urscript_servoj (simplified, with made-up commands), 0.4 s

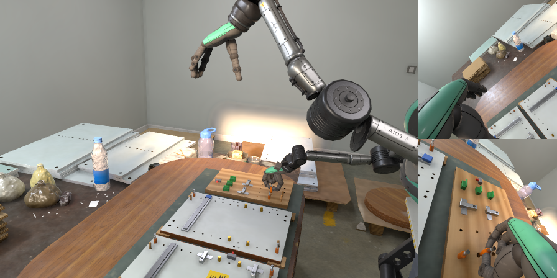R joints 21 39 -31 96 13 -72 55, 524 -292 231, 0 -1 -100, 91 -42 1, 1, tips 18 34 106, 19 56 108, 7 44 64, -10 41 58, -22 41 53. L joints 108 14 -49 50 52 -103 25, 598 142 768, 0 0 -100, -100 0 0, 96, tips 15 12 123, 21 -106 124, 4 -106 125, -13 -107 122, -28 -104 102. Torso joints 408. Base. Camera 247 919 884, 41 -85 -33, -90 -44 2
right: servoj([0.3729, 0.6768, -0.5349, 1.6683, 0.2262, -1.2618, 0.9633])
right: rq_move(253)
right: set_thumb([0.018, 0.034, 0.106])
right: set_index([0.019, 0.056, 0.108])
right: set_middle([0.007, 0.044, 0.064])
right: set_ring([-0.010, 0.041, 0.058])
right: set_little([-0.022, 0.041, 0.053])
left: servoj([1.8811, 0.2498, -0.8605, 0.8785, 0.9062, -1.7915, 0.4322])
left: rq_move(0)
left: set_thumb([0.015, 0.012, 0.123])
left: set_index([0.021, -0.106, 0.124])
left: set_middle([0.004, -0.106, 0.125])
left: set_ring([-0.013, -0.107, 0.122])
left: set_little([-0.028, -0.104, 0.102])
set_torso([0.408])
set_base([0.000, 0.000, 0.0000])

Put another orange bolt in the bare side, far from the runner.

right: servoj([0.3599, 0.6956, -0.5517, 1.9053, 0.2038, -1.4590, 1.0429])
right: rq_move(254)
right: set_thumb([0.019, 0.037, 0.104])
right: set_index([0.019, 0.052, 0.106])
right: set_little([-0.021, 0.041, 0.053])
left: servoj([1.8807, 0.2506, -0.8602, 0.8796, 0.9063, -1.7917, 0.4324])
set_base([0.000, 0.000, -0.0003])
